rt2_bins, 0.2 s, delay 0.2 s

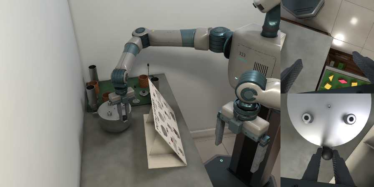R 584 -408 132, 0 0 -100, -99 13 0, 27. L 548 251 398, 0 0 -100, 0 100 0, 128. Base. Camera 1094 558 1050, -44 -69 -58, -82 57 -5

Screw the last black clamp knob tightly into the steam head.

0 128 128 128 128 128 128 255 128 128 128 128 128 128 0 128 128 128
